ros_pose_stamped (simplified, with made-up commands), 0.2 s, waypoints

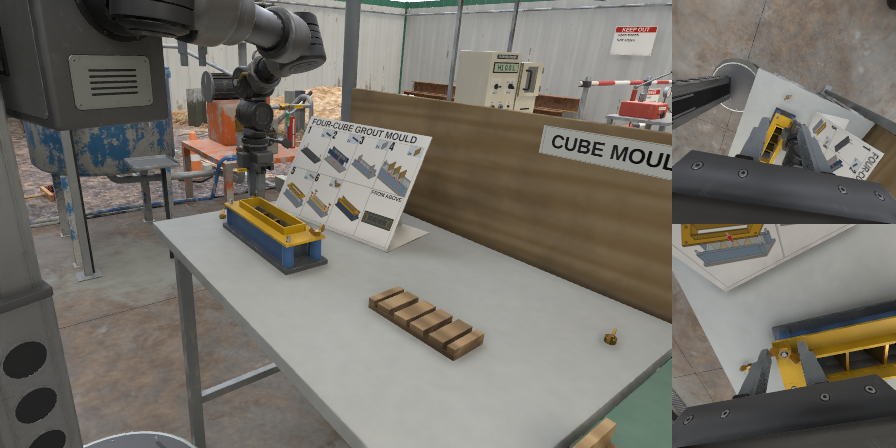R 506 26 907, 0 0 -100, -28 -96 0, 38. L 447 180 1233, 0 0 -100, 100 -8 0, 40. Base. Camera -309 -849 1277, 75 56 -36, 61 -79 4
right_pose: {position: {x: 0.5056, y: 0.0260, z: 0.9070}, orientation: {x: -0.990, y: 0.141, z: 0.000, w: 0.001}}
right_gripper: {position: 0.0377}
left_pose: {position: {x: 0.4467, y: 0.1803, z: 1.2334}, orientation: {x: -0.736, y: -0.677, z: 0.002, w: 0.000}}
left_gripper: {position: 0.0403}
base: {forward: 0.0000, left: 0.0000, turn_left: 0.000}

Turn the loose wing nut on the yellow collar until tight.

right_pose: {position: {x: 0.5049, y: 0.0255, z: 0.9071}, orientation: {x: -0.990, y: 0.141, z: 0.000, w: 0.001}}
right_gripper: {position: 0.0000}
left_pose: {position: {x: 0.4463, y: 0.1801, z: 1.2336}, orientation: {x: -0.736, y: -0.677, z: 0.001, w: 0.000}}
